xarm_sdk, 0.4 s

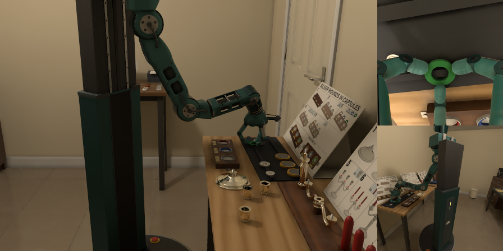R 330 390 14, 0 0 -100, 0 -100 0, 39, tips 0 -28 136, 24 14 136, -24 14 136. Base. Camera 968 -994 602, -55 77 -32, 81 58 0
arm.set_servo_cartesian([329.8, 390.2, 14.5, -180.0, 0.2, -0.2])
arm.set_gripper_position(225)
arm.move_thumb(0.0, -27.9, 136.3)
arm.move_index(23.9, 13.8, 136.4)
arm.move_middle(-24.4, 14.1, 136.2)
base.move(0.0, 0.0, 0.0)

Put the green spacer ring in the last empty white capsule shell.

arm.set_servo_cartesian([329.2, 376.6, 34.3, -180.0, 0.2, -0.2])
arm.set_gripper_position(138)
arm.move_thumb(0.0, -26.1, 135.4)
arm.move_index(19.3, 11.0, 134.4)
arm.move_middle(-20.2, 11.5, 134.2)
